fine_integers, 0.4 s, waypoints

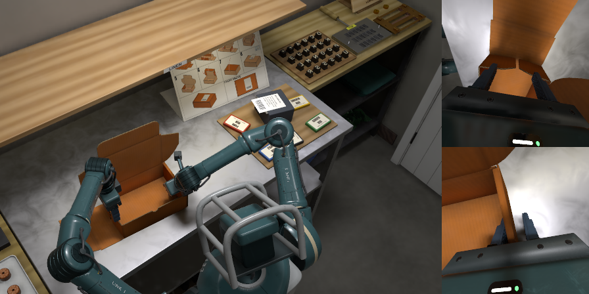R 474 -103 26, 51 -14 -85, -12 -99 9, 30. L 490 139 84, 0 -6 -100, 100 -8 0, 74. Base. Camera -332 475 1377, 48 -45 -75, -63 -77 7
47351,-10272,2594,29070,-1373,8082,2974,49022,13885,8355,22808,20984,-613,7437,0,0,0

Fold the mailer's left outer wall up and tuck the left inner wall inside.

47620,-10050,2226,28651,-1326,8701,2974,49245,13948,7630,22788,20931,-489,7450,-7,7,1
